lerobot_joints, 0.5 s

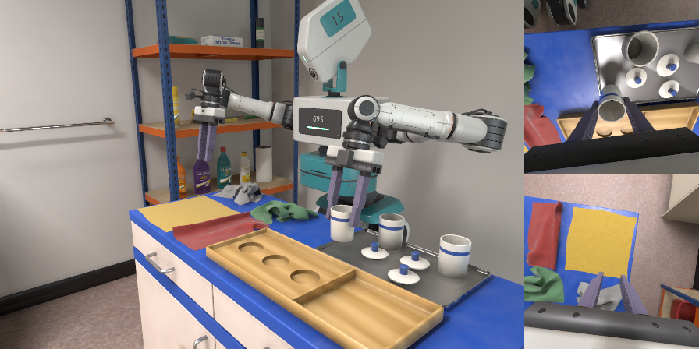R joints 109 40 -88 97 -82 97 -122, 497 -185 156, 17 0 -99, -1 -100 0, 40. L joints 100 76 -86 115 -92 91 -138, 445 373 85, 25 2 -97, -7 100 0, 57. Torso joints 218. Base. Camera 1114 934 404, -59 -77 -24, -79 61 -1
{"right_j1.pos": 109.2, "right_j2.pos": 40.0, "right_j3.pos": -87.7, "right_j4.pos": 96.8, "right_j5.pos": -81.8, "right_j6.pos": 97.3, "right_j7.pos": -121.9, "right_grip.pos": 31, "left_j1.pos": 99.8, "left_j2.pos": 76.4, "left_j3.pos": -86.0, "left_j4.pos": 114.8, "left_j5.pos": -92.2, "left_j6.pos": 90.7, "left_j7.pos": -137.8, "left_grip.pos": 44, "t1.pos": 217.7, "forward.pos": 0.0, "left.pos": 0.0, "turn_left.pos": 0.0}

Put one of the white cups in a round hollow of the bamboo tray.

{"right_j1.pos": 109.4, "right_j2.pos": 40.0, "right_j3.pos": -87.6, "right_j4.pos": 96.7, "right_j5.pos": -81.6, "right_j6.pos": 97.5, "right_j7.pos": -122.0, "right_grip.pos": 31, "left_j1.pos": 104.7, "left_j2.pos": 70.3, "left_j3.pos": -88.2, "left_j4.pos": 109.8, "left_j5.pos": -90.4, "left_j6.pos": 92.0, "left_j7.pos": -136.0, "left_grip.pos": 41, "t1.pos": 215.7, "forward.pos": 0.1, "left.pos": 0.0, "turn_left.pos": 0.0}
